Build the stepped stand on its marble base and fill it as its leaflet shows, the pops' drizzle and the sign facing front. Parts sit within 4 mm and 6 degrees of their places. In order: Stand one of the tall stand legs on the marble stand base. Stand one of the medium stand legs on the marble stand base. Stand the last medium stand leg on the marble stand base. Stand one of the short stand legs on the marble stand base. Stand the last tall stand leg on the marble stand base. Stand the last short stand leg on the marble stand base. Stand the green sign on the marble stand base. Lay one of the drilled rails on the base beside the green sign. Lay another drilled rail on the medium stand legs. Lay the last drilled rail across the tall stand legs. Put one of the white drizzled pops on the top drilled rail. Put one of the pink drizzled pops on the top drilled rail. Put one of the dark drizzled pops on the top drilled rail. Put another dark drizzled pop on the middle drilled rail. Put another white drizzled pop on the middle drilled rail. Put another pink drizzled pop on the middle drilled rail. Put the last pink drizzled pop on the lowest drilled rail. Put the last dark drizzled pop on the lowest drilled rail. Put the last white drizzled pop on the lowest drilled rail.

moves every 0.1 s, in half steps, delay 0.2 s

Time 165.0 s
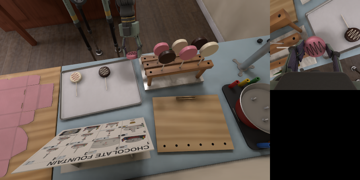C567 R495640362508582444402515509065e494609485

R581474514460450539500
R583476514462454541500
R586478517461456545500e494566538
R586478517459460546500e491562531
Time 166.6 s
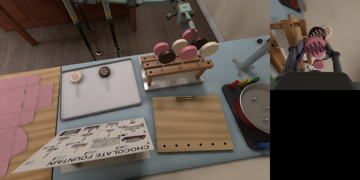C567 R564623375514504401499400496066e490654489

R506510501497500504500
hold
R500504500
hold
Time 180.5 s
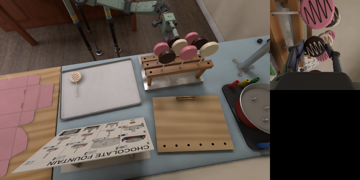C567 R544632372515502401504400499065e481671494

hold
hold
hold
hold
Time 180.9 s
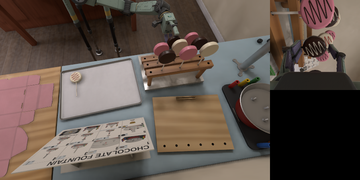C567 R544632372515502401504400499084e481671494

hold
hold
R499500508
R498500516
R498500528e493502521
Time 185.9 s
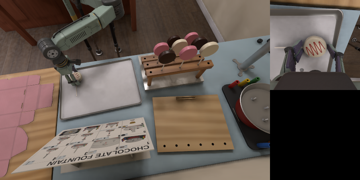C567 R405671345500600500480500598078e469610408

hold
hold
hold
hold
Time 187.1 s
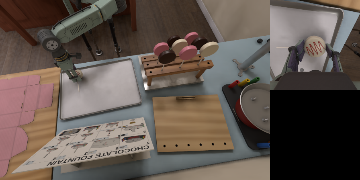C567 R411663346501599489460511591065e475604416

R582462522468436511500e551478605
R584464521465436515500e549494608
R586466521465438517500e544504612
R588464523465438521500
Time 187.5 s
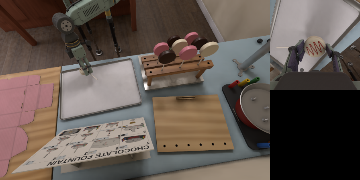C567 R428655350505594466422525558065e486599438

R586466521464440525500
R586466521463444529500
R590466523461444533500e521554616
R590464523460446537500e513562615
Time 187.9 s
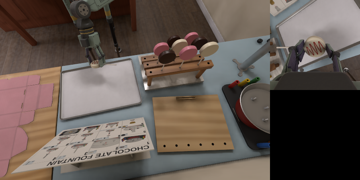C567 R445648354508585447404520518065e492602456

R588466521462450539500e506570608
R590466521462454541500e497582599
R592466524459454544500
R590466523458458548500e482598582
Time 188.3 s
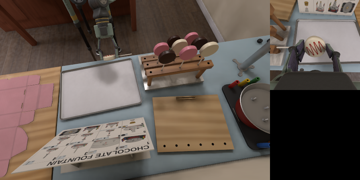C567 R466640360511567427404488474065e495620485

R590466521458462550500e476600569
R590466521458466550500e470602552
R592468522458468552500e466606537
R592468520458472554500e466596525
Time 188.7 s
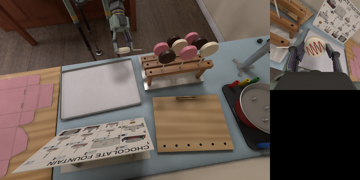C567 R485633365513547413427445460065e490641500

R590470519457476558500e466592513
R590470517457480560500e467584501
R589472515457484558500e469576489
R587476511460488555500e475566480
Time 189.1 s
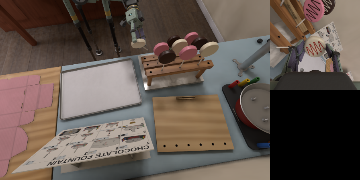C567 R504626369514524404464411472065e483660503

R578484506464492549500e481552475
R559494497472494538500
R538504489482496524500
R518510490492498511500
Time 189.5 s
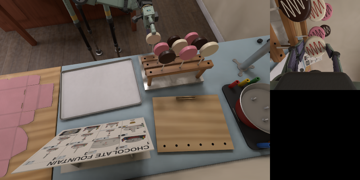C567 R520623370515504401500400496066e479671498

R505512497
hold
R498502500500500500500
hold
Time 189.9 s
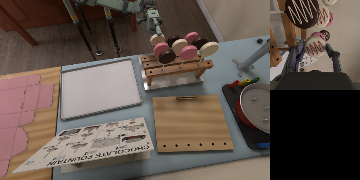C567 R522625369515502401505400499066e478674496

R500500500
hold
R500506500498500498500
R500510502499500496500
R500512502
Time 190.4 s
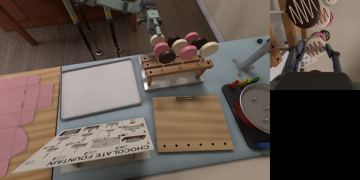C567 R522625369515501401505400499066e478674496

R500512500
R500514500
R500514500
hold
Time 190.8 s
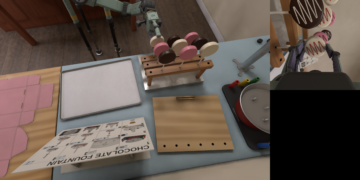C567 R522628369515501401503400500065e476677496

hold
hold
R500508500
R500514500e495504505
R500516500
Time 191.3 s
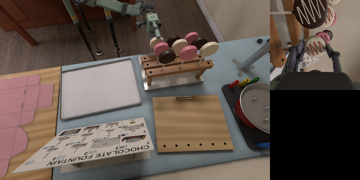C567 R522629369515501401503400500065e476678496

R500510500
R500506500
hold
hold
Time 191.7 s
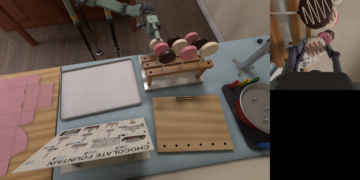C567 R522632369515501401503400500065e475679497

hold
R498500500500500500519
hold
R500500500
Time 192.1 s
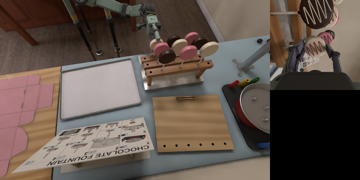C567 R522632369515501401503400500067e475679497

hold
hold
hold
hold
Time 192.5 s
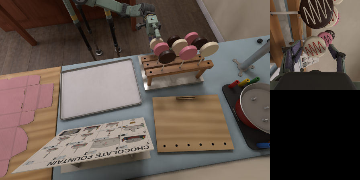C567 R522632369515501401503400500085e475679497

hold
R499500506
R500500516
R497498532
R493494546
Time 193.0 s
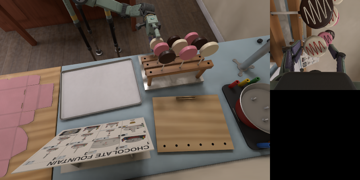C567 R522632369515501401503400500085e474679497

R489474563e484498540
R489456571e491484547
R491448559
R493454535
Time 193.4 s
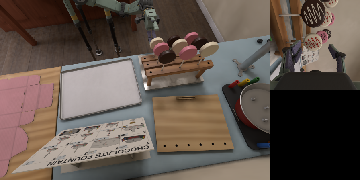C567 R521629380516501401503400500085e471680502

R496472516
hold
R500498500
hold
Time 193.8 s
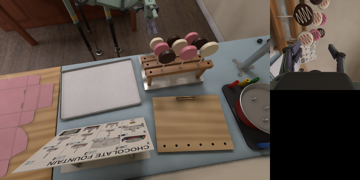C567 R519621387516501401503400500085e471676508

hold
hold
hold
hold
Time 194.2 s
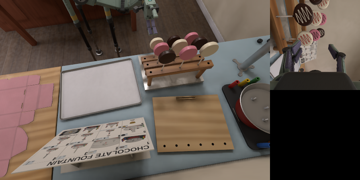C567 R519621387515501401503400500085e471676508

hold
hold
hold
hold
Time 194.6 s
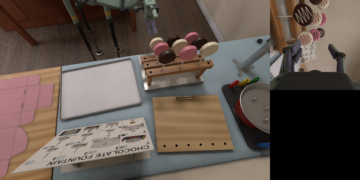C567 R519621387515501401503400500085e471676508

done
